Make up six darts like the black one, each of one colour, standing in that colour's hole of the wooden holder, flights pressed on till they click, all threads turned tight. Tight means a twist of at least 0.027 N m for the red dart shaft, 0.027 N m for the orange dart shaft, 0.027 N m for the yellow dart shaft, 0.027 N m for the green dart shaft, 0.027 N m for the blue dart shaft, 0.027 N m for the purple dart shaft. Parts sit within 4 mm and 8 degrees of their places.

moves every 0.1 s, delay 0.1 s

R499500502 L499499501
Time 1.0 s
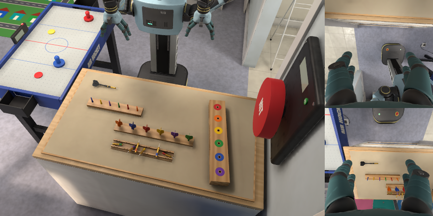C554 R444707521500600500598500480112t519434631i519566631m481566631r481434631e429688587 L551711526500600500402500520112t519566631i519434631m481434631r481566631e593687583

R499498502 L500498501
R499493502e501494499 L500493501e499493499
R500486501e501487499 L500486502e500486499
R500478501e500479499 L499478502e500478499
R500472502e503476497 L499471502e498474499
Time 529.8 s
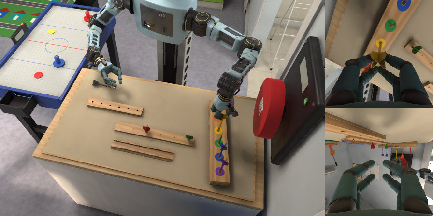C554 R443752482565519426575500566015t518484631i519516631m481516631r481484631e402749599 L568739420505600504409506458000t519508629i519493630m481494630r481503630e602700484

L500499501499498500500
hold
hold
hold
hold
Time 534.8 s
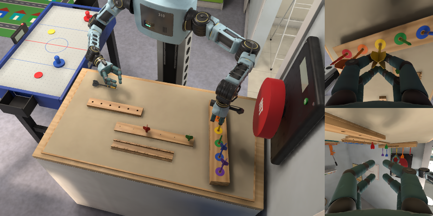C554 R443752482565519426575500566015t518484631i519516631m481516631r481484631e402749599 L565744418502600506460506409000t519508629i519493630m481494630r481503630e600702481

L499483501500494500500e497495496
L499490499500484500500e498496497
L499497496500465500500e497497495
L499499492500447500500
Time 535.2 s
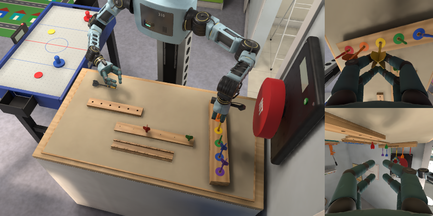C554 R443752482565519426575500566015t518484631i519516631m481516631r481484631e402748599 L565739417501600506470506405000t519508629i519493630m481494630r481503630e599700481

L501499490500435500500
L503499490500430500500
L505499492500429499500
L507499493500428499500
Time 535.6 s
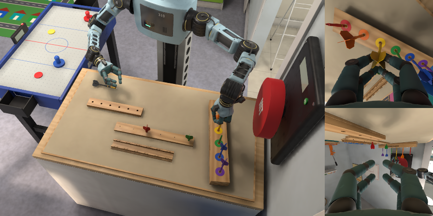C554 R443752482565519426575500566015t518484631i519516631m481516631r481484631e402749599 L565739414497600506542506410000t519508629i519493630m481494630r481503630e598700479

L508499494500428500500
L510499496500428500500
L511499499500428500500
L512499501500428500500
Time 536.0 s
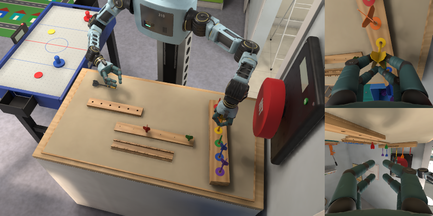C554 R443752482565519426575500566015t518484631i519516631m481516631r481484631e402749599 L568739411494600502596506472000t519508629i519493630m481494630r481503630e598701480

L511499503499428500500
L511499506500428500500
L509499508500428500500
L508499510500428500500
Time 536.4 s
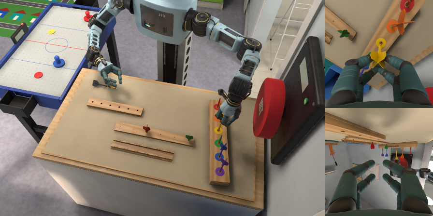C554 R443752482565519426575500566015t518484631i519516631m481516631r481484631e402749599 L572739412495600496584506554000t519508629i519493630m481494630r481503630e602701483

L505499511500428500500
L503499512500428500500
L501499513500428500500
L499498513500428500500
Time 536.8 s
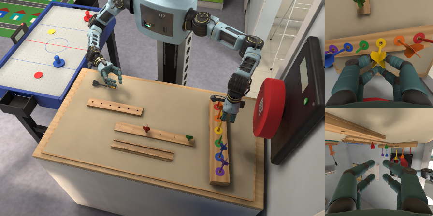C554 R443752482565519426575500566015t518484631i519516631m481516631r481484631e402749599 L574739415500600494515506599000t519508629i519493630m481494630r481503630e605700487

L496499512500429501500
L494499511500428501500
Re500500499 L492499510500428500500e497498497
L490499508500428500500
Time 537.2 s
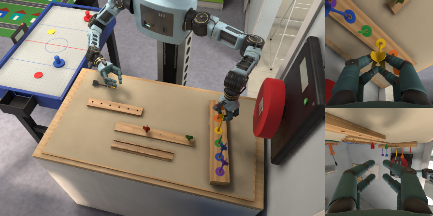C554 R443752482565519426575500566015t518484631i519516631m481516631r481484631e402749599 L573739419504600496436506576000t519508629i519493630m481494630r481503630e606700488

L489499506500428500500
L489499504500432500500
L492499502500452500500
L496499502500474500500
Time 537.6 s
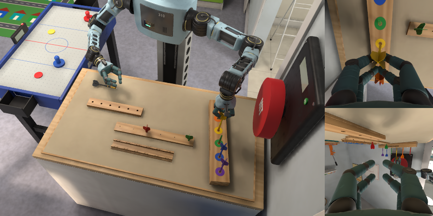C554 R443752482565519426575500566015t518484631i519516631m481516631r481484631e402749599 L569739421506600500400506505000t519508629i519493630m481494630r481503630e604700486

hold
hold
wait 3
L500501502500500499500
L500503502
